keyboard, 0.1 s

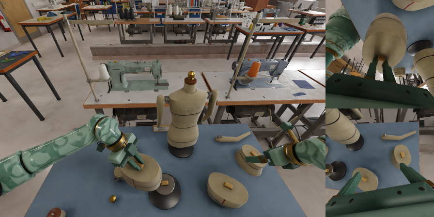R 385 506 302, -17 87 47, 95 1 31, 110. L -91 527 273, 47 87 -14, 36 -4 93, 18. Base. Head -2 41. Camera 768, 0 66 75, 100 0 0

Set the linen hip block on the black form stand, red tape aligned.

L> d17 s2 q4 x18
